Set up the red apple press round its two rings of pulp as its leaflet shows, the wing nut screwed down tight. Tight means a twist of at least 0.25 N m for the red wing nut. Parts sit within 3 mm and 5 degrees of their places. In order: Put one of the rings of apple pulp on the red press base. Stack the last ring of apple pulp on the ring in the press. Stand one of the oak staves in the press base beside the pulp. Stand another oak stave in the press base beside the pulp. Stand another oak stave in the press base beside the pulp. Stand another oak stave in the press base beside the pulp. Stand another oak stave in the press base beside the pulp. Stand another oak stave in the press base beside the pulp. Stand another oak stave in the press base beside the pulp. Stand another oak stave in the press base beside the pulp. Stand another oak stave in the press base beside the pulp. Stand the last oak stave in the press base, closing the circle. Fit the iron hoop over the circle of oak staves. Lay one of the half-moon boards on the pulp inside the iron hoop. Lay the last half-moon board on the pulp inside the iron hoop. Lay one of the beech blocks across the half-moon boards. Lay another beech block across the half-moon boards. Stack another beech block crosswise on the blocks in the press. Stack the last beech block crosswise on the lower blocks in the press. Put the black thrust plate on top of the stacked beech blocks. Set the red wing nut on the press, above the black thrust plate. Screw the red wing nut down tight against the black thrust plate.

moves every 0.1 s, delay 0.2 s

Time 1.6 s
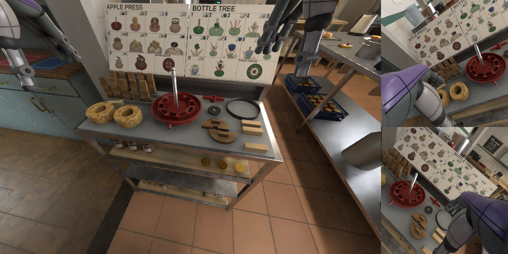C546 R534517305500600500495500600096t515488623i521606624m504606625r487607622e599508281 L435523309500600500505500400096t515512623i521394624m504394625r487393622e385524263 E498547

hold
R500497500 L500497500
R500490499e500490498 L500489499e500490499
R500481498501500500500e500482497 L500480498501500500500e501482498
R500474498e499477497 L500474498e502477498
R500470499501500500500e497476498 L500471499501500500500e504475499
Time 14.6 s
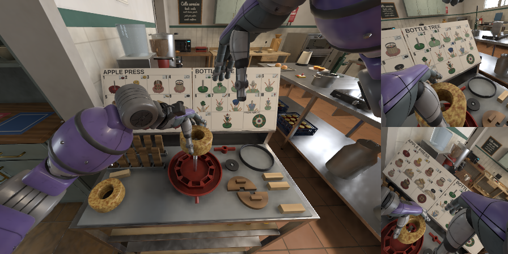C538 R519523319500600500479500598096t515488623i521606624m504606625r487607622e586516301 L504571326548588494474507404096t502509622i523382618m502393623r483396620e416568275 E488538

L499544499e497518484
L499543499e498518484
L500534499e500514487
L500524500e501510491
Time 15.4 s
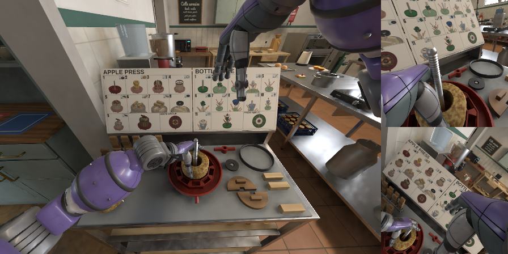C538 R518523319500600500479500598096t515488623i521606624m504606625r487607622e586516301 L504602326548588494474507404096t502509622i523382618m502393623r483396620e415582263 E488538

L500505500
L500502500
hold
hold
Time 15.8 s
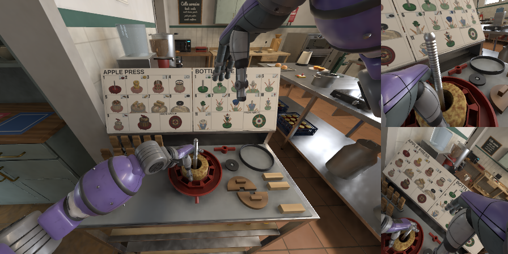C538 R518523319500600500479500598096t515488623i521606624m504606625r487607622e586516301 L504608326548588494474507404096t502509622i523382618m502393623r483396620e415583262 E488538

hold
hold
hold
L500499499
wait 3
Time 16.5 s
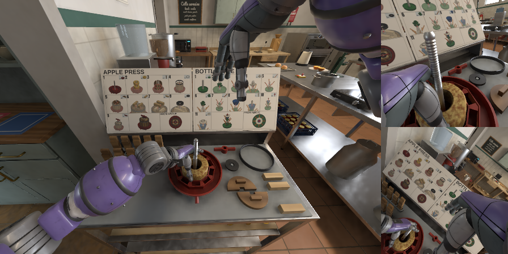C538 R518523319500600500479500598096t515488623i521606624m504606625r487607622e586516301 L504608326548588494474507404096t502509622i523382618m502393623r483396620e415584262 E488538

L500500500t499489503i500499500m500507501r501506501
L501499500t500499500m500500501r500500501
Lt500501499m500499499r500499500
L500499500t500501499i500498499m500499499r500499500
Lt500503499i500497498m500498498r500498500
L500498500t500503499i500497498m500497498r500497500
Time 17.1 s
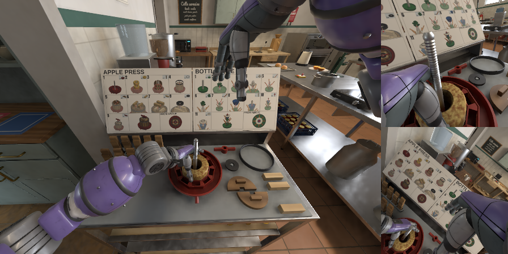C538 R518523319500600500479500598096t515488623i521606624m504606625r487607622e586516301 L504608326548588494474507404096t502510622i523381618m502391623r483394621e415584262 E488538

L500491500t503509496i499495495m501490494r502489495
L500482500t507510496i499495496m501491496r503488493
L500477500t508509496i499500498m501495498r504491495
L499477499t506505498i500502500
